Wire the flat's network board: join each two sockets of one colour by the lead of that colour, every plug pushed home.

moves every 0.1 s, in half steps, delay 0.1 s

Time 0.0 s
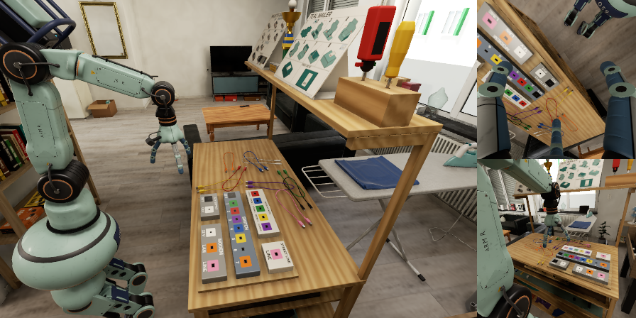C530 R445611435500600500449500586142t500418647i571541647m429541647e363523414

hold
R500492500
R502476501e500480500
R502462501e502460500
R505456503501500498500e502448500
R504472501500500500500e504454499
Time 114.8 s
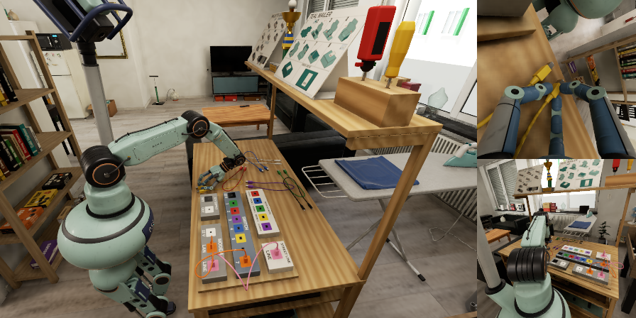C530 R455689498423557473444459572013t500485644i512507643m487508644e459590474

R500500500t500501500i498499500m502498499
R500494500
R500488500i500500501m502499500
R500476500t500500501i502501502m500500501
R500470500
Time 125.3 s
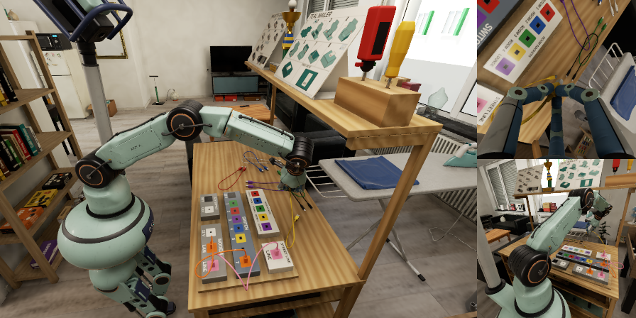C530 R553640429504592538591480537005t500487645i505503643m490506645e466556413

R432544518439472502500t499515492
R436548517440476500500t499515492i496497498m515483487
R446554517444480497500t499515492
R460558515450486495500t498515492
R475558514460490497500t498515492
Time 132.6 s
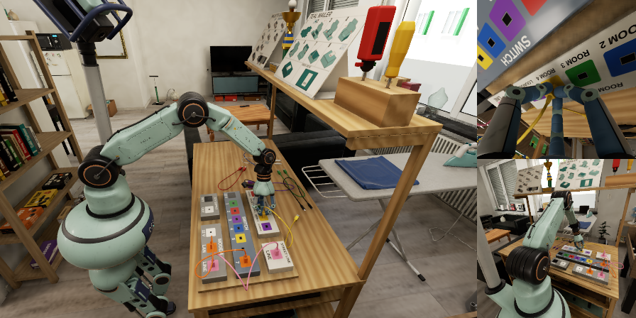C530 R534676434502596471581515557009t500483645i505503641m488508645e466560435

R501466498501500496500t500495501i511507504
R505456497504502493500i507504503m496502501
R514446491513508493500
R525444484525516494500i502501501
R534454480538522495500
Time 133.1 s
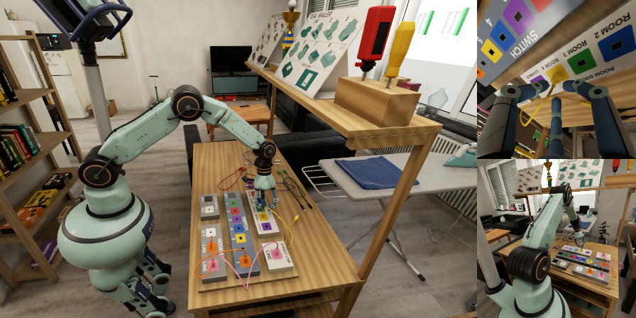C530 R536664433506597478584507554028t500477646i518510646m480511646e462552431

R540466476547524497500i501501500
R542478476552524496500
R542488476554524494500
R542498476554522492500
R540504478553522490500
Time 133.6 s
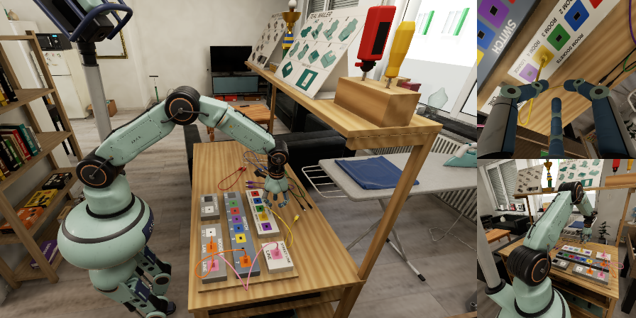C530 R547657428509597521593484532029t500477646i519511646m480511646e465554415

R539512481552522486500
R539518481552524484500
R537528483550526484500
R536536487545526483500
R531542491540526485500
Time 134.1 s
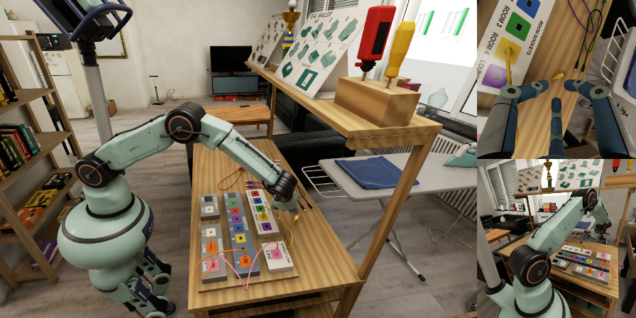C530 R558661424529576558594465499029t500477646i519511646m480511646e470565401

R526548496534524486500
R520552499524520488500
R517552502517514492500
R512542506
R506532507
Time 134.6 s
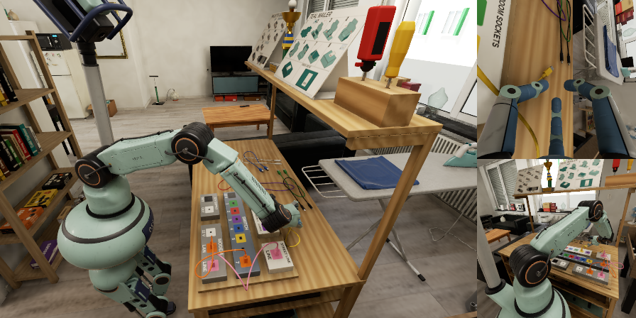C530 R565673424547557567588459474029t500477646i519511646m480511646e474577397

R503518505
R500510502
hold
hold
hold
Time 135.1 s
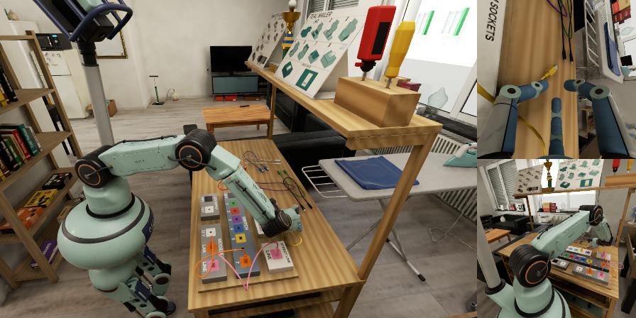C530 R565676425547557567587459474029t500477646i519511646m480511646e475579398

hold
R506508515500502500500
R511516530500504500500
R515522540500506500500
R518526541500508500500
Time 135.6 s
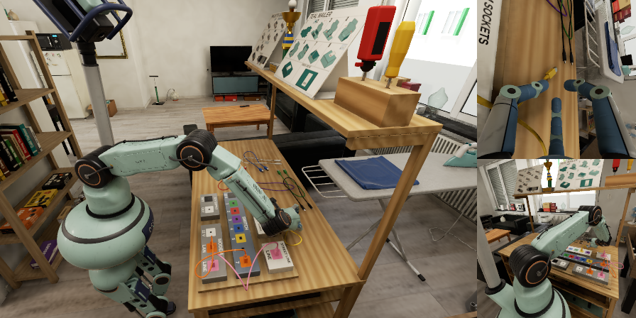C530 R567679429548557566587459472029t500477646i519511646m480511646e476581401

R520528541500506500500
R519530537500504500500
R515526527
R512518516
R506510509
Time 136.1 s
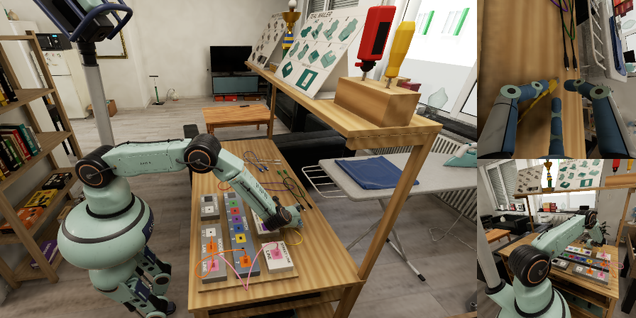C530 R571686438550557565586460469029t500477646i519511646m480511646e478588406

hold
hold
hold
R500504498500502500500
R500506498
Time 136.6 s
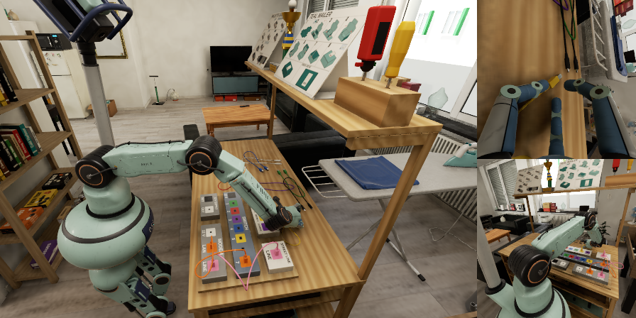C530 R572687439551557564586459469029t500477646i519511646m480511646e478589406

R500508498
R500508498
R502510500
R505508503
R498500500t500499501
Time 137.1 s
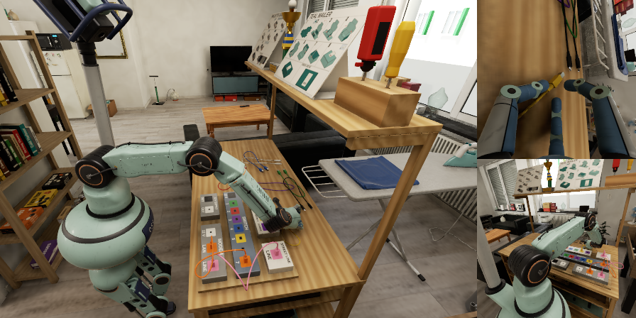C530 R572688439551557564586459468028t500479646i519511646m481512646e479590406

Rm499500501
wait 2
Rt500498501
hold
R500504500t500501500i498499500m503498499
R500508500t500505498i494496498m507495497
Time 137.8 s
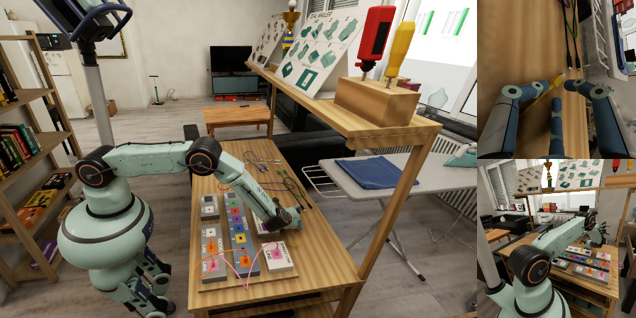C530 R572688439551557564586459468028t500478646i519511646m481511647e479590406

R500510500t500506498i493496497m508495497
R502508500500502498500
Rt500502500i497498499
Rm502499499
Rt500501500i498499500
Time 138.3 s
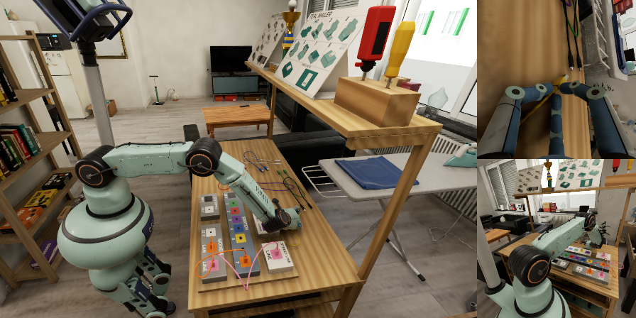C530 R572689439552557564585459467011t500486644i512507644m489506644e479590406

Rm502499500
hold
R500500500i499499500
Rt500501501i499499500
Rm501499500
Rt500499501i501500500m499500500
Rt500495501i505503501m495503501
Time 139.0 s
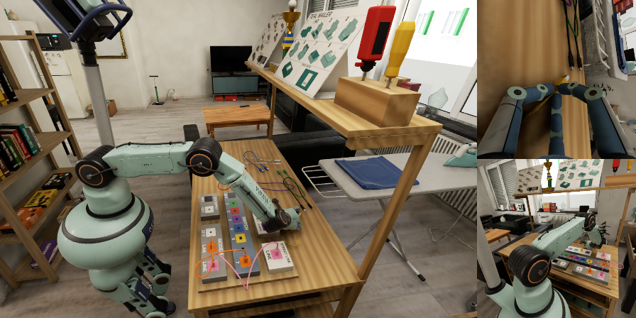C530 R572689438552557564585459467008t500487645i510506644m490506644e479590406

Rt500491502i509505503m491505502
Rt500490502i508505503m491505503
Rt500490502m493504502
Rt500491503m493503502
Rt500491503
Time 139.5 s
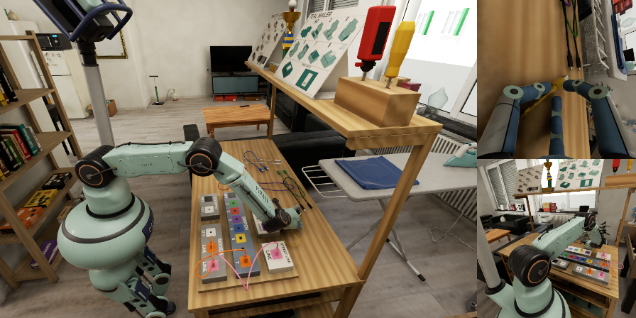C530 R572689438552557564585459467024t500481645i519511647m484511646e479590406

Rt500491503m494502502
R500502500t500491503m494502502
R498496500t500490503m494501502
R489476490t500491503
R478452476m497500500
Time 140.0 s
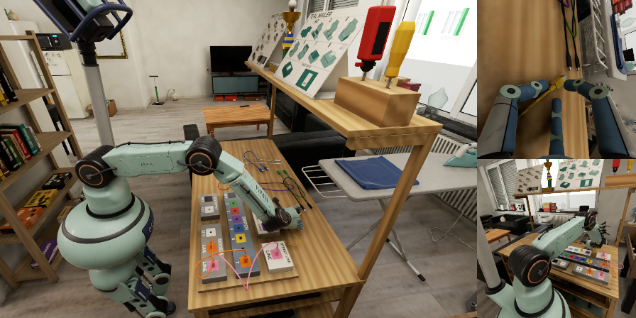C530 R571686438552557564585459467034t500472648i519511647m477512648e478587406

R480450476t500502500m502499499
R489472488t500506499m503499499
R497492497t500506498m503499499
hold
hold
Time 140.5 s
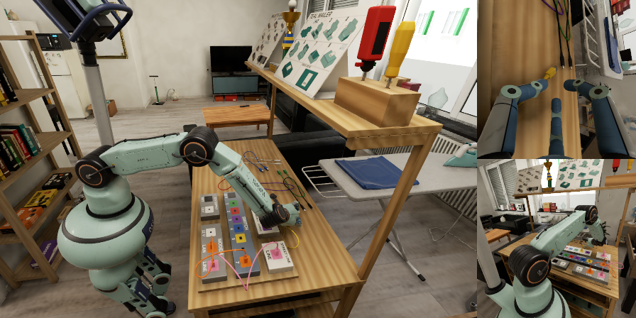C530 R568679434552557564585459467030t500477647i519511647m479511647e476580404

hold
hold
hold
R500500500
hold
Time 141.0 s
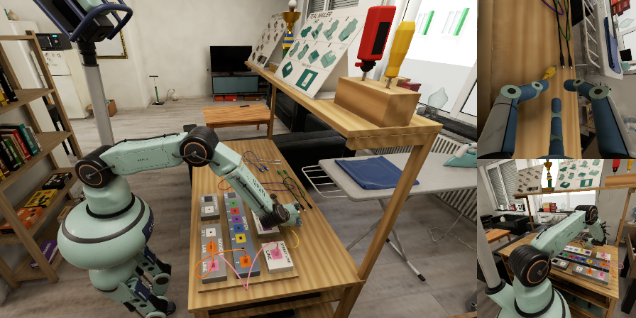C530 R568679434552557564585459467029t500477646i519511647m480511646e476580404

R498496499
R495488497500502500500
R491478496500504500500
R480476492500504500500
R473482492500506502500
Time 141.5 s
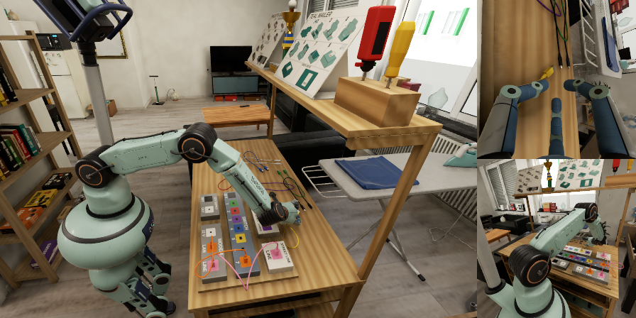C530 R566675433554557563584459466029t500477646i519511647m480511646e474575404

R474490496500506502500
R482500500
R494508508
R505510511
hold
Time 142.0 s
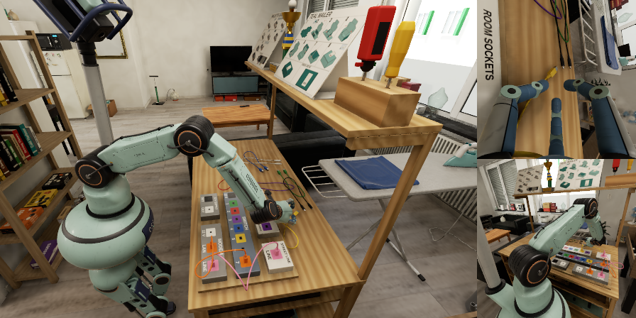C530 R563675434555557561584459463029t500477646i519511647m480511646e473572405

R503504503
hold
hold
hold
hold
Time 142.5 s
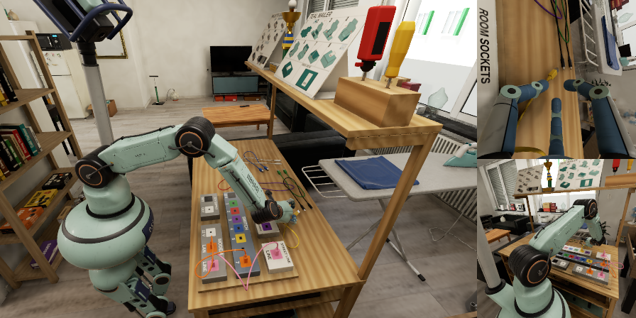C530 R563676434555557561584459463029t500477646i519511647m480511646e473572405

R509508510
R520516522
R528522531498500500500
R530526534
R530530534
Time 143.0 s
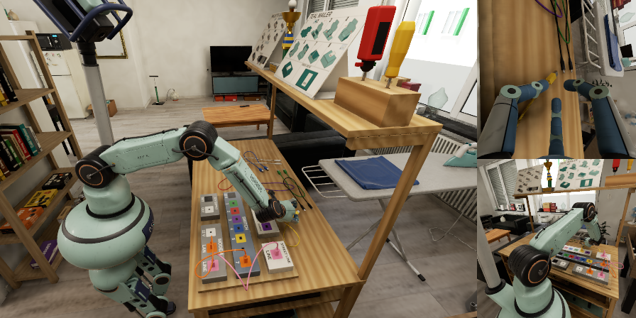C530 R568680440554558561584459464029t500477646i519511647m480511646e476578408

R528530531
R522526524
R514520515
R506510507
hold
